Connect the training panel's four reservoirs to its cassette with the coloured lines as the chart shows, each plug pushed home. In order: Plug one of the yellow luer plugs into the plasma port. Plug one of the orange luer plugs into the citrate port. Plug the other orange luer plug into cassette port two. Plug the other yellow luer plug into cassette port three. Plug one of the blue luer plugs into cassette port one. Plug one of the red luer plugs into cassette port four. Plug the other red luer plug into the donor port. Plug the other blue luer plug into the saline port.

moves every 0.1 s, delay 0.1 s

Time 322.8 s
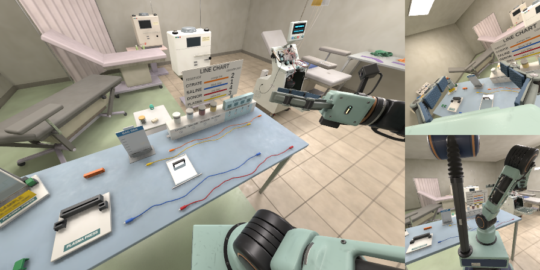C545 R550545343416508554553533578138e566506236

hold
B500499501
B501496504
B502491509
B503486514
B504482518
B504478521
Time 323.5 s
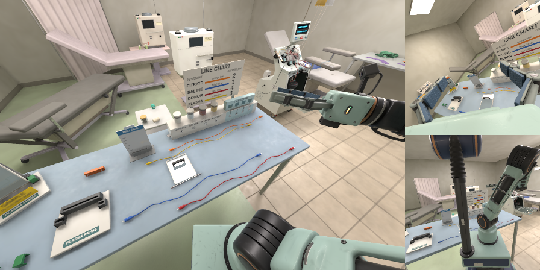C545 R550545343416508554553533578138e566506236

B505475525
B506472528
B507469531
B508466533
B508465535
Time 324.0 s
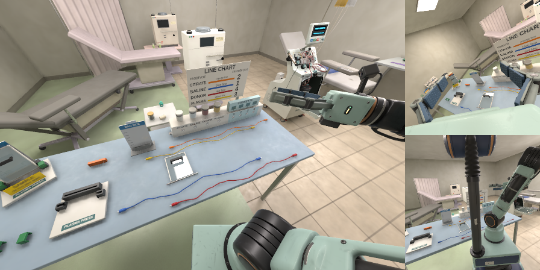C545 R550545343416508554553533578138e566506236

B508465536
B508464537
B508463537
B508463536
B508465535
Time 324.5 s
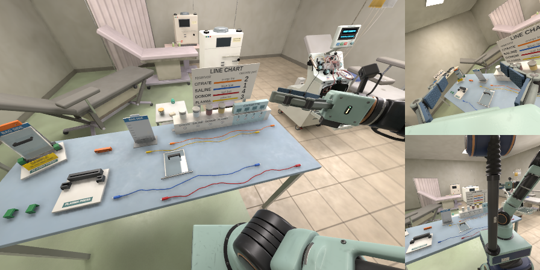C545 R549545343416508554553533578138e568506237

B508466534
B507468532
B507471529
B506474527
B505477523
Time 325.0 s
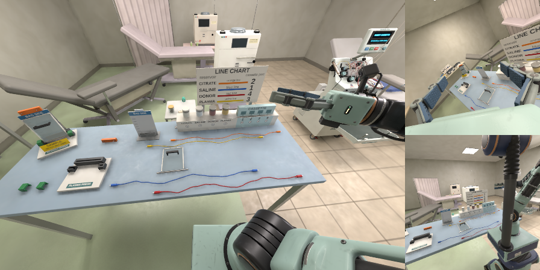C545 R549545343416508554553533578138e567506237

B504480520
B503484515
B502488511
B501493507
hold
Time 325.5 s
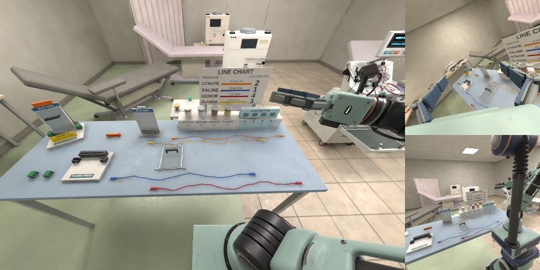C545 R550545343416508554553533578138e566506236

hold
hold
hold
hold
hold
R499500502501500497500
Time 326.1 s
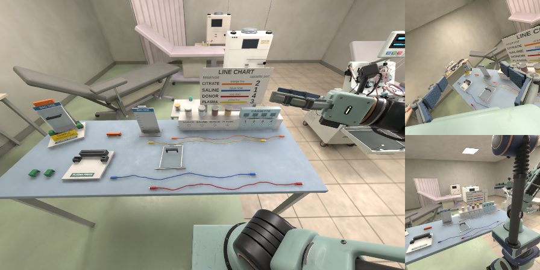C545 R550545343416508554553533578138e566506236

R497499506503499493500
R495499510506498488500e491494509
R493499515508498484500e485491514
R490500519510497480500e482490516
R487500524513495475500e479489520
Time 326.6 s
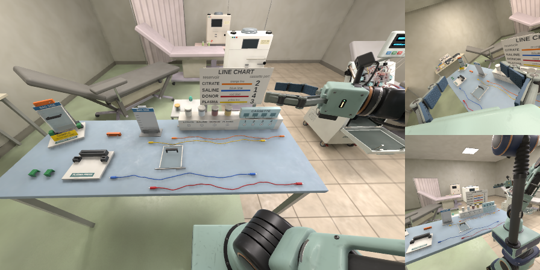C545 R548544348417517553556517581138e562504240

R484500528514493472500e476489524
R479501533516490469500e472489528
R475503537518487468500e470490532
R470506541519483466500e469492536
R465510544519480466500e468496539
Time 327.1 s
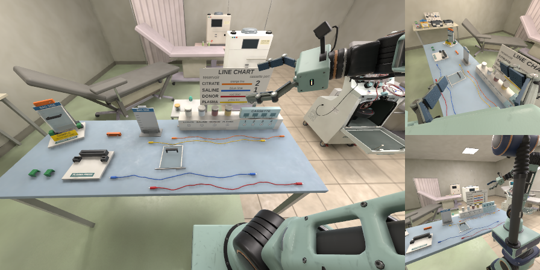C545 R536545366427549548530460587138e544497258

R460514546519476466500
R455519547519473467500
R450525547519470470500e470506544
R445531546519468472500e472510545
R443536545518466475500e474514545
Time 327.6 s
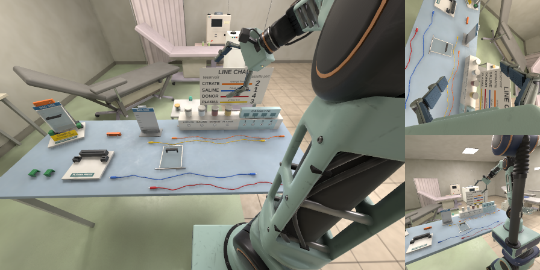C545 R514554389443573537461436566138e529498279

R439540541517465478500e475518545
R440544536516465482500e478521543
R439546531515465485500e480524541
R441545526514466489500e483526538
R443545522514467492500e485527536
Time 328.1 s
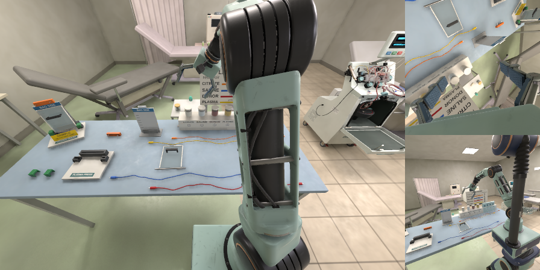C545 R478580411453585525412453494138e513513308

R449541518513471495500e489526531
R453538513512474497500e491526528
R459533511511478499500e494524524
R464528508509481500500e495521520
R470523506508484501500e496518517
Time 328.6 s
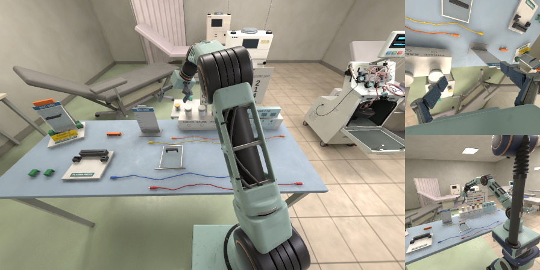C545 R453600419449584518424466445138e508525322

R476519505507487502500e498515513
R483514503505491501500e499512509
R488509502504494501500
R494505501502497501500
hold
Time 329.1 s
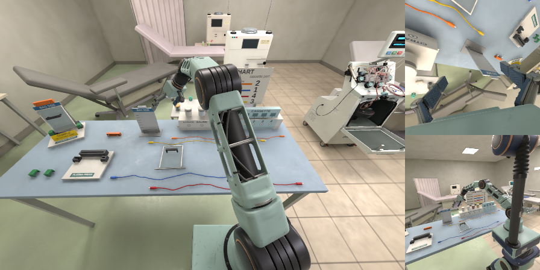C545 R441610421444582515440472425138e507534329

hold
R500499500500500500500
hold
R499503498501498500460
R493513492504493500460
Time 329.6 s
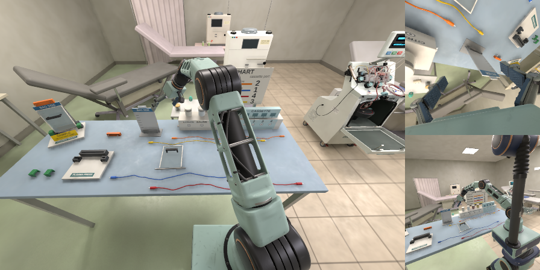C545 R440610421444581515440472425138e507534329

R487522486506488501460
R484528483507486501460
R483530482508484502460
R482531481508483502460
R483532481508483502460
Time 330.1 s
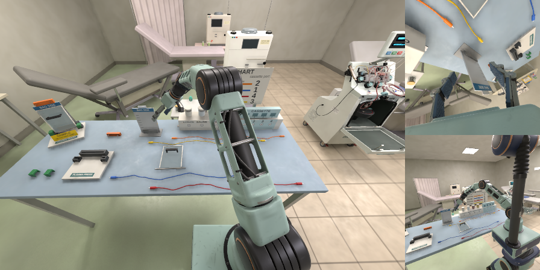C545 R434622414440579511459481411087e507535330

R483532482508484502460
R483532483508484502471
R483533485508484503500
R485532488507485503500
R486530491506488502500
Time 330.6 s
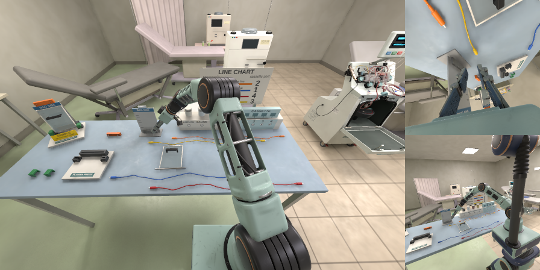C545 R424642403434575502492495400029e508545337

R489525496504492501500
R495513499
hold
hold
R500500500500500500500
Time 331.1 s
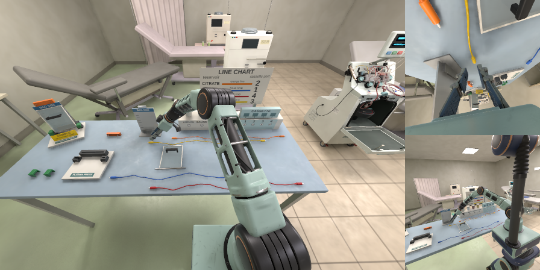C545 R420650401433574499502500400029e507551340

R500500500500500500492
R498505498
R495512496
R493518495500499500500
R493520495
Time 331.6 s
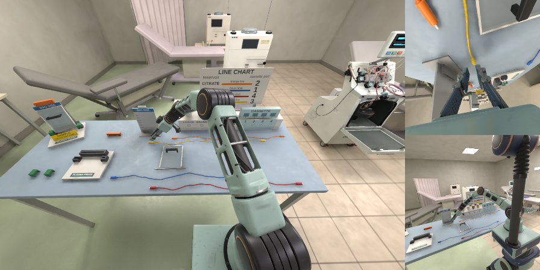C545 R419653401433574499502500400021e507552340

R494517497e494510502
R495513498e494508501
R497508499e497505501
Re499503501
hold
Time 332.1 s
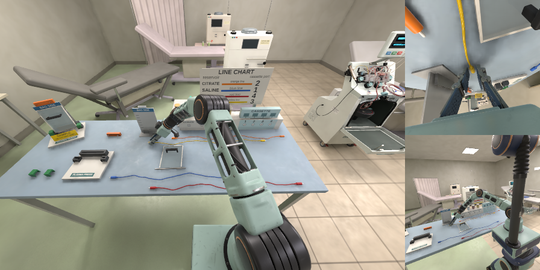C545 R416661399433574498503500400021e504558342

R500503500500500500479
hold
hold
hold
hold
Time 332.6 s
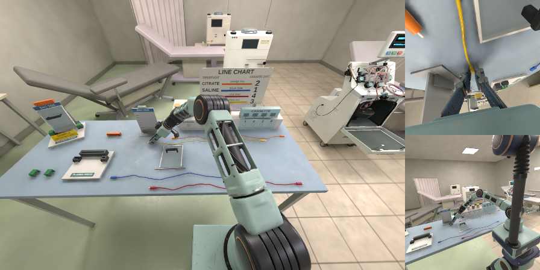C545 R416660399432573498503500400011e505558342

hold
hold
hold
R504490501500502499500
R509478502500505499500
